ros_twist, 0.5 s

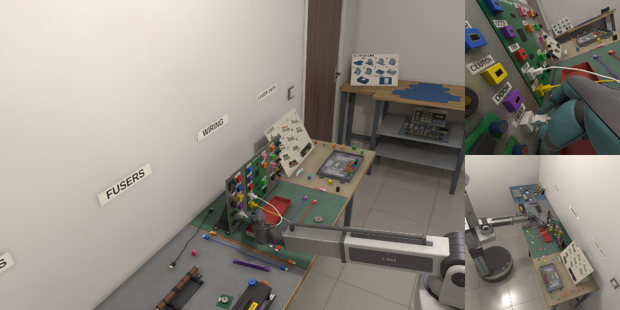R 848 -231 919, 84 -33 -43, -35 -94 4, 0, tips 13 39 120, 15 64 122, 7 32 70, -8 29 65, -17 31 57. Base. Camera 373 1015 1964, 34 -81 -47, -93 -35 -6

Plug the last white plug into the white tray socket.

twist: {linear: {x: 0.005, y: 0.001, z: 0.003}, angular: {x: 0.07, y: -0.04, z: -0.16}}
gripper: {position: 0.000}
thumb: {thumb_x: 0.000, thumb_y: 0.000, thumb_z: 0.000}
index: {index_x: 0.000, index_y: 0.000, index_z: 0.000}
middle: {middle_x: 0.000, middle_y: 0.000, middle_z: 0.000}
ring: {ring_x: 0.000, ring_y: 0.000, ring_z: 0.000}
little: {little_x: 0.000, little_y: 0.000, little_z: 0.000}
cmd_vel: {linear: {x: 0.000, y: 0.000}, angular: {z: 0.000}}
